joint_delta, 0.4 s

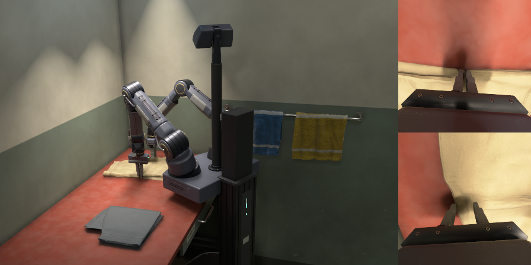R joints -23 65 -16 77 -2 46 -17, 542 -45 868, -4 6 -100, -57 82 7, 40. L joints -9 50 -7 111 -36 25 -19, 423 155 848, 0 0 -100, 85 53 0, 7. Torso joints 583. Base. Camera -1246 1360 1768, 67 -68 -32, -72 -70 -2

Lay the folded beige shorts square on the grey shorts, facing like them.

R503484510496468520437504 L500500500500500500500501 B500500500
